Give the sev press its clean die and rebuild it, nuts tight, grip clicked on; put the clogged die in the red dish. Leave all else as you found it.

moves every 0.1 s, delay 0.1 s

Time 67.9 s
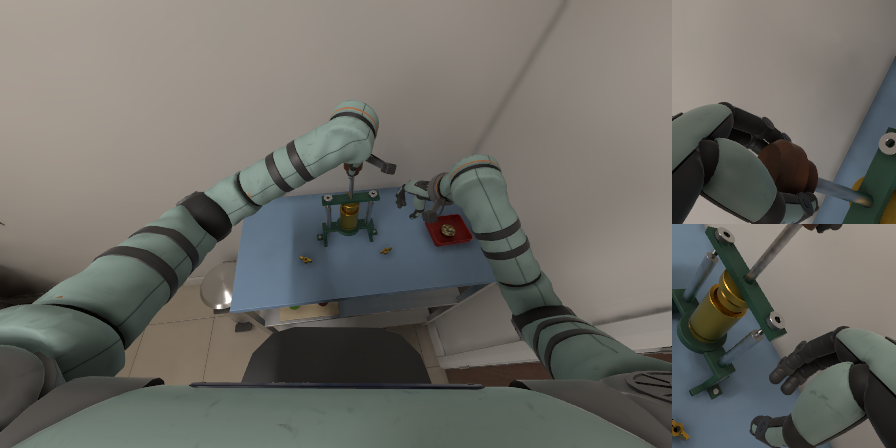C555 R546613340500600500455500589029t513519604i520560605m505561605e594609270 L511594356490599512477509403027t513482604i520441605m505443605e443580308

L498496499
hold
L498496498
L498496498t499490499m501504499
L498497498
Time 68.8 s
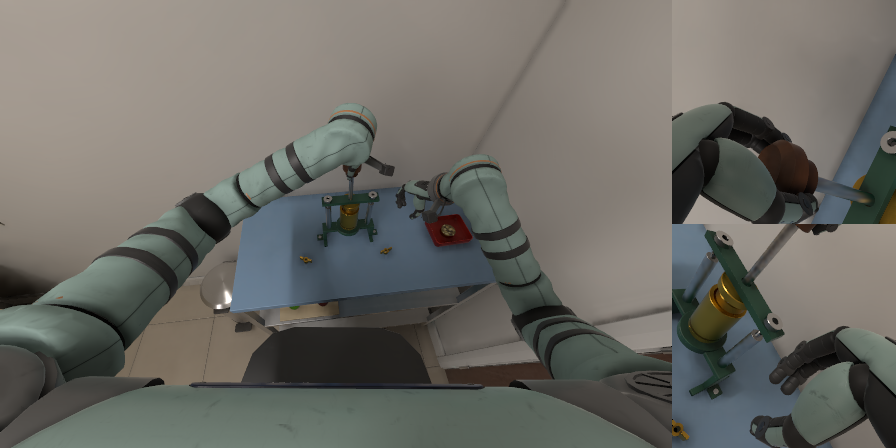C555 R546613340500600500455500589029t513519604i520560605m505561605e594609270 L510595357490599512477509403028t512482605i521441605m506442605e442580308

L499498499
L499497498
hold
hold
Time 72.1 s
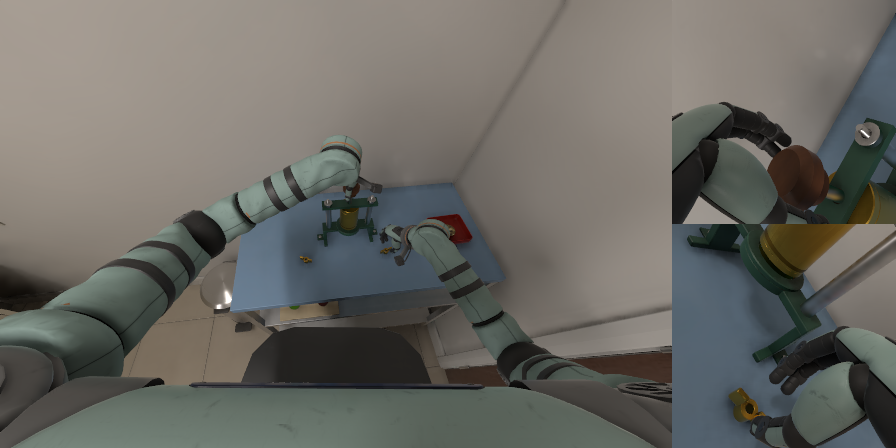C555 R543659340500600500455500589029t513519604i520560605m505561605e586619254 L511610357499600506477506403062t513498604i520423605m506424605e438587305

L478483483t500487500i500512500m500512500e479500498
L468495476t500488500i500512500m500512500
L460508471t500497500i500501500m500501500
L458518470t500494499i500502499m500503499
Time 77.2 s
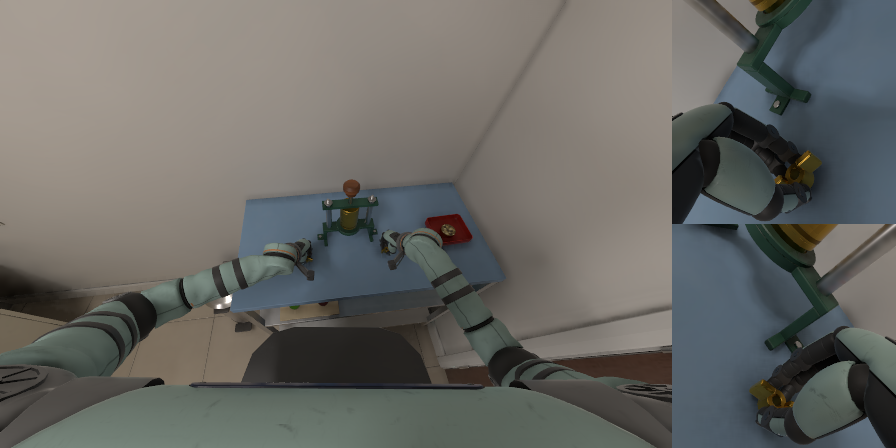C555 R543666340499600500464500593011t513527604i520550606m506551605e582621252 L476665332500600500473500404009t512473604i521451606m505454604e406607273

R499464502 L503463503
R498456505 L505455506500502500500
R496450507500501500500t500510497i499494498m499496499e494497517 L507449508i497511495m500502499
R496448508t501511496m499495498 L507447510500502500500
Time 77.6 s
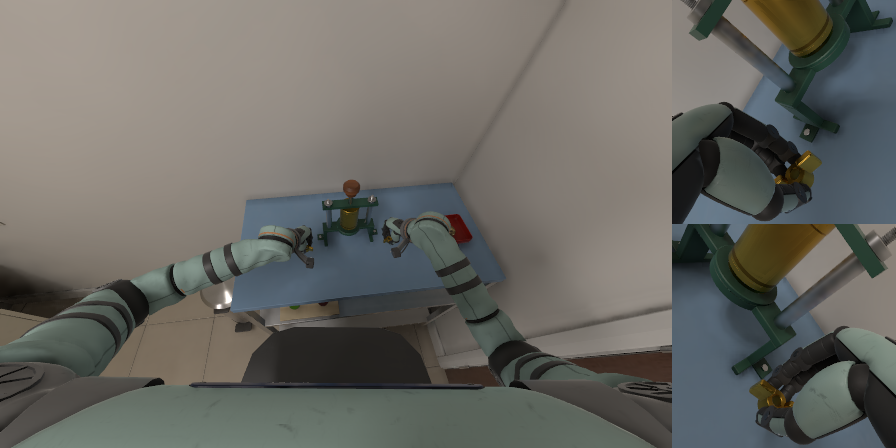C555 R542652342499600500464500593011t513527604i520550606m506551605e583620255 L478651334500600500472500404009t512473604i521451606m505454604e404603278

R497447508500501500500t501512496 L507447510500503500500
R497447507t501512496i499492497m500493497 L508447509500503500500e503478526
R495448508500501500500 L509448510499502500500
R491451512 L513453516500502500500
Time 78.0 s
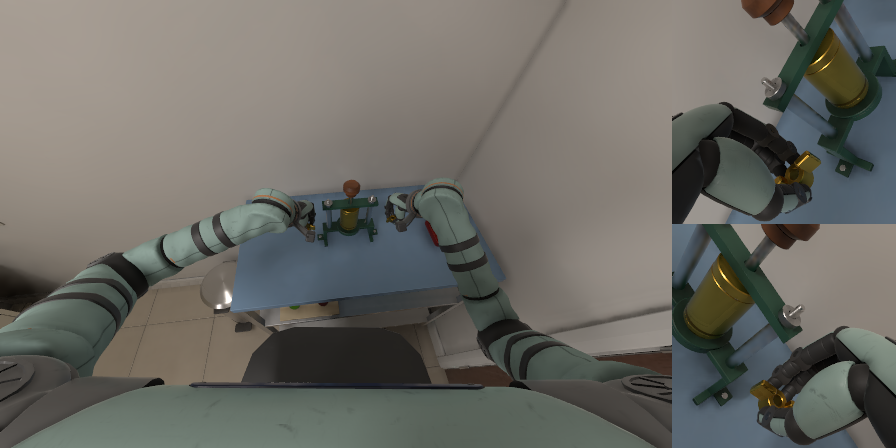C555 R540626346499600500465500594010t512527604i520549605m505551605e580617265 L481626339500600500468500405009t512474604i520451606m505454604e405595287

R485458517 L519460522500502500500
R477476523 L524477530
R471493526 L527494533
R477503520 L521505525
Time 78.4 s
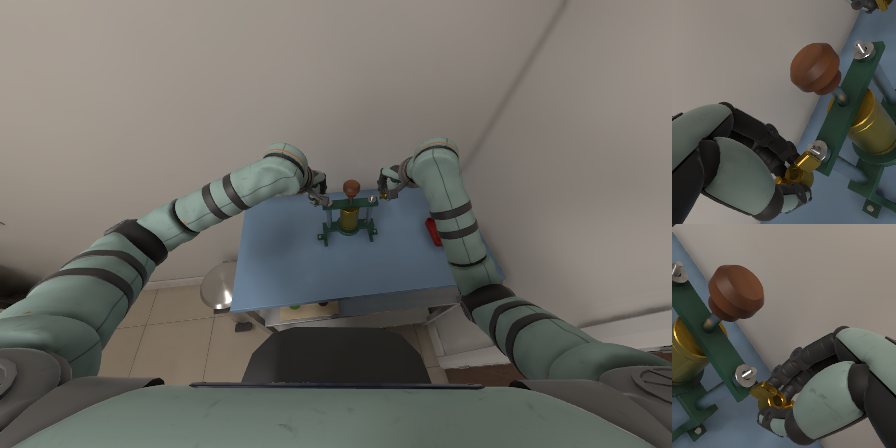C555 R532612354499600500466500594010t512527604i520549605m505551605e574611280 L490612350500600499466499406009t512474604i520451606m505454604e413586299

R486508511 L512509513
R494506503 L505506504
R498500499
hold
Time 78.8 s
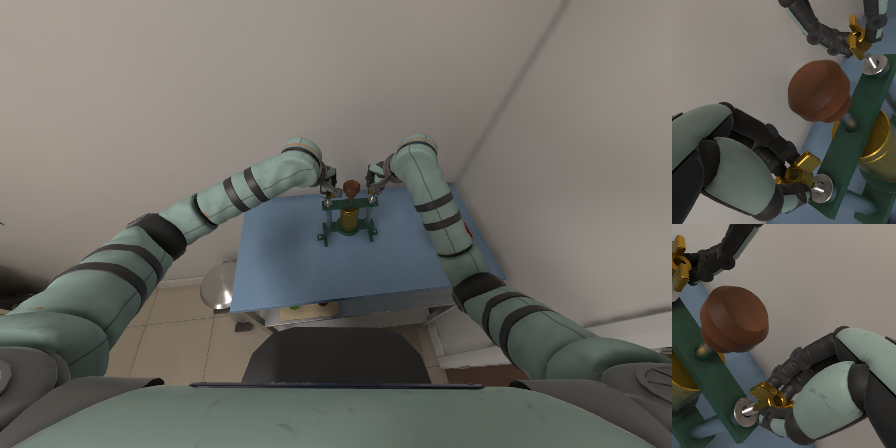C555 R527615359500600500466500594010t512527604i520549605m505551605e569608284 L495615355500600499466499406009t512474604i520451606m505454604e421586302

hold
hold
Li497512496m500501500
hold
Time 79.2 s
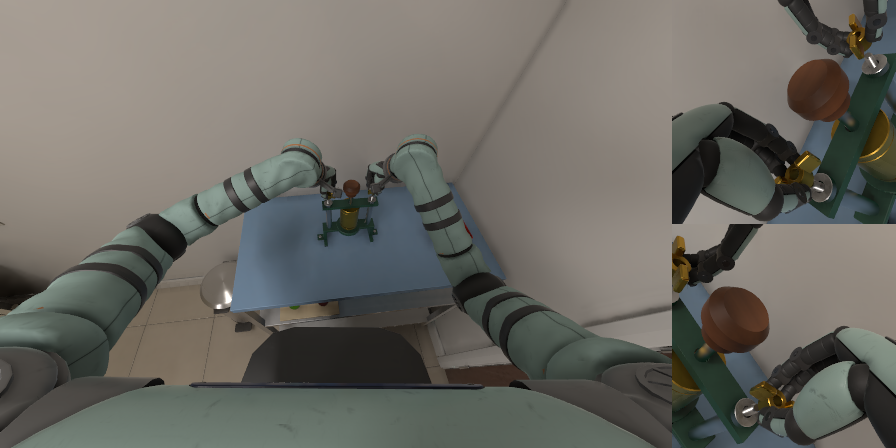C555 R527615359499600500466500594010t512527604i520549605m505551605e570609284 L495616356500600500466500406009t512474604i520451606m505454605e421586302

L500499499
hold
hold
hold
R500500499500503500500t503512497 L499503499
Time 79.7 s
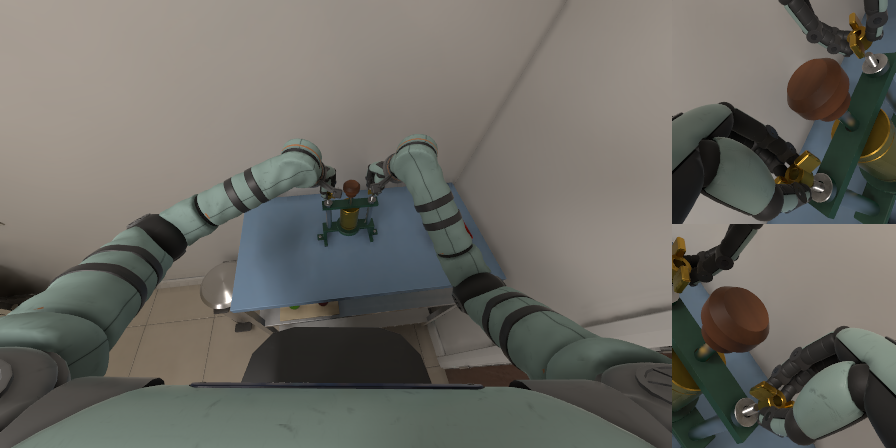C555 R527615359499600500466500594010t512527604i520549605m505551605e570609284 L495616356500600500466500406009t512473604i520451606m505453605e421587302

R499500499500506500500e502499501 L498507499
R499501498500508500500e506497502 L499508498
R499502498500508500500 L500508498
R499504498500506500500 L500505499
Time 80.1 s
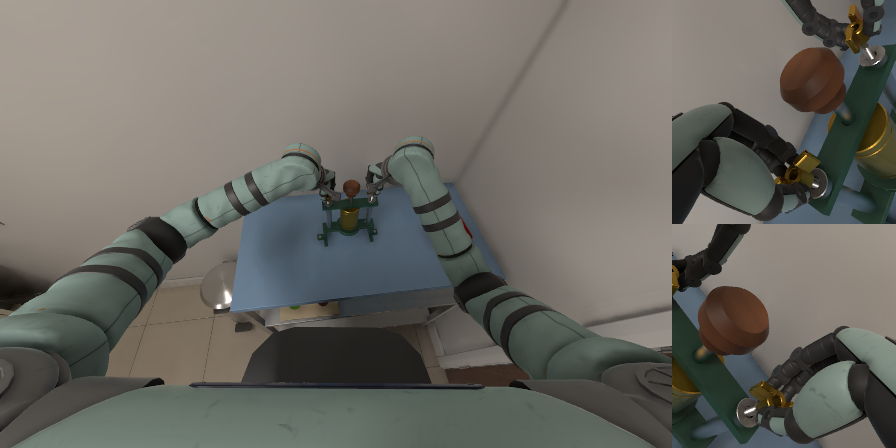C555 R527616359499600500473500596010t513527604i520549605m505550605e571608284 L495619356500600500466500406009t512473604i520451606m505453605e421588301

R499506498500504500500
R500507499
R500506499t501513496i499494498m500494498
R500503499
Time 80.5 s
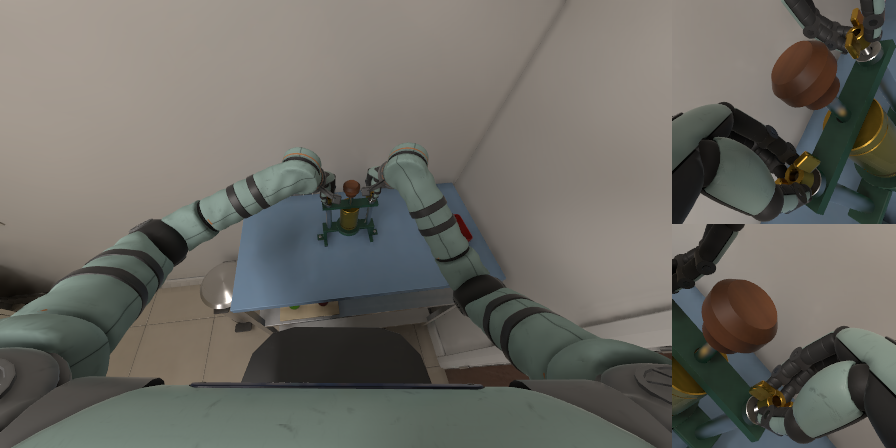C555 R526619359499600500480500598010t513527604i520549605m505550605e570609283 L495620356500600500466500406009t512474604i520451606m505453605e421589301

hold
hold
R500500499500501499500t500506498i499497499m500497499 L499499499500501500500t501493498i499506498
Rt500499500i499500500m500499500 Lt500501500i500501500m500501500
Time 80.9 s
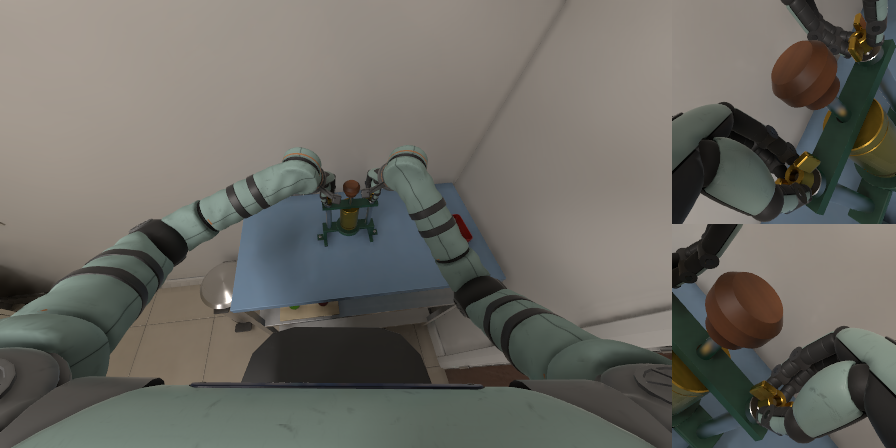C555 R526620359499600500480500598010t513527604i521549605m506551605e570610283 L495620356500600500466500406009t512474604i520451606m505453605e421589301

R499499499500501500500i500501500m500501500 L499499499500501500500i500499500m500499500
Rt500499500i500502500m500502500 L500499499t500502500i499499500m500498500
Rt500498500i500502500m500502500 Lt500502500i499498500m500497500
Rt500498500i500503500m500503500 Lt500503500i500498500m500496500
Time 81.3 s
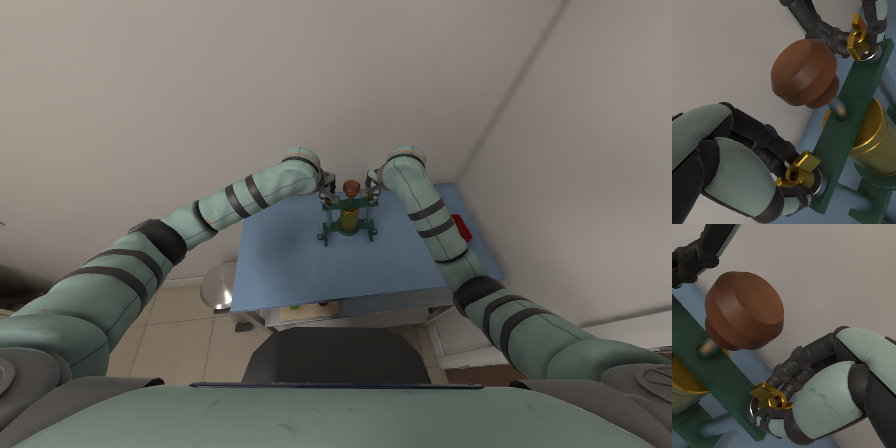C555 R526620359500600500481500598014t513525605i520551605m506552605e570610283 L494620356500600500464500407013t512476604i519449606m505452605e420589300

Rt500492500i500509500m500508500 Lt500507500i500489499m500489500
R500497499t500489500i500514500m500512500 L500497499t500512500i500486499m500484500
R501490499 L500490499t501509500
R502482499500499500500 L500481498500499500500t501504500
